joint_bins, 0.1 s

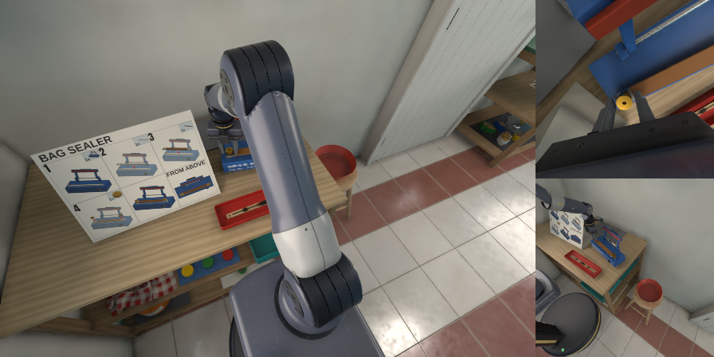R joints -4 50 71 0 58 -152, 595 41 96, 1 0 -100, -39 -92 0, 35. Torso joints 488. Base. Head -22 54. Camera 9 127 724, 54 -22 -81, -37 -93 0

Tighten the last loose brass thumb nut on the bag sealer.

128 128 128 128 128 128 82 128 128 128 128 128 128
